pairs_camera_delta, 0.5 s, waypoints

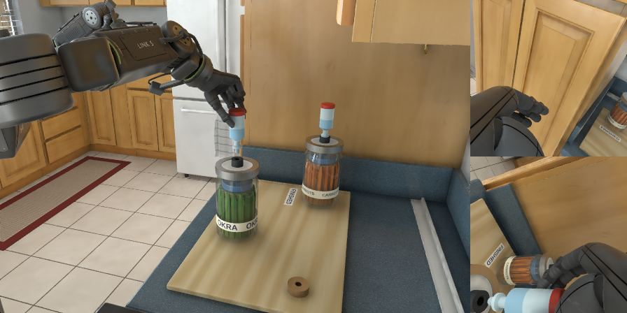R 0 -78 787, 51 85 16, 39 -40 83, 27, tips 13 18 104, 20 57 105, 5 58 105, -9 36 47, -18 35 43. L -263 -307 1146, 42 81 -40, -79 10 -60, 81, tips 13 10 103, 18 -89 104, 3 -89 105, -11 -90 102, -24 -88 86. Base. Camera 509, 0 -93 -38

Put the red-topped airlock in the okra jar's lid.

R: position x=+1 y=+14 z=+7 rotation rx=-1.0 ry=-0.6 rz=+1.4 grip=-15 thumb thumb_x=+1 thumb_y=+9 thumb_z=-2 index index_x=-1 index_y=-4 index_z=-1 middle middle_x=+0 middle_y=-4 middle_z=-1 ring ring_x=+0 ring_y=+0 ring_z=+0 little little_x=+1 little_y=-1 little_z=+1 | L: position x=+0 y=+0 z=+0 rotation rx=+0.0 ry=+0.0 rz=+0.0 | base forward=+0 left=+0 turn_left=+0.0
